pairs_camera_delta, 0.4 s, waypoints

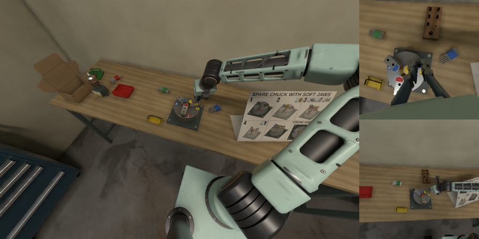R 111 -129 712, -4 15 99, 99 -9 5, 12. Base. Camera 1516, 0 -55 -84

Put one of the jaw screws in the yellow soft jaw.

position x=+0 y=+5 z=+8 rotation rx=+0.0 ry=+0.0 rz=+0.1 grip=+11 | base forward=+0 left=+0 turn_left=+0.0
